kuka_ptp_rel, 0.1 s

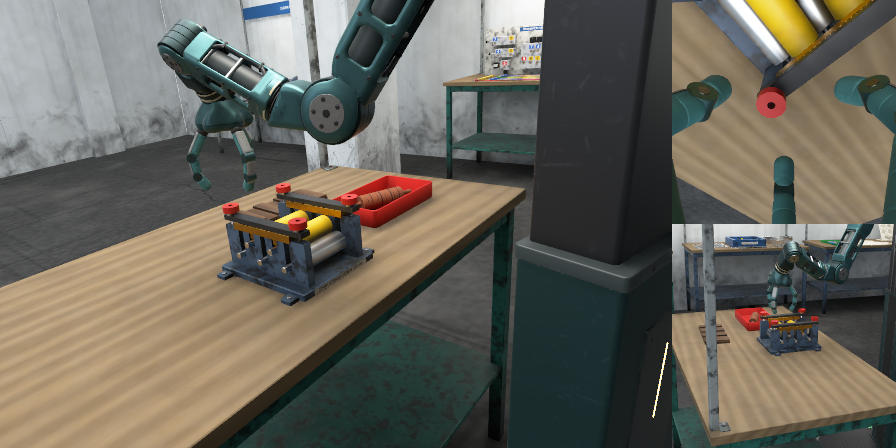R joints -32 27 93 -44 -112 -111, 484 173 190, 0 0 -100, -55 83 0, 84, tips 0 -51 152, 43 25 152, -44 25 152. Torso joints 823. Base. Camera -323 510 411, 77 -53 -36, -59 -80 -9

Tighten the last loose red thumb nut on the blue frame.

PTP_REL {A1 -0.09, A2 -1.52, A3 3.83, A4 0.61, A5 0.31, A6 -4.01}
GRIP(89.5)
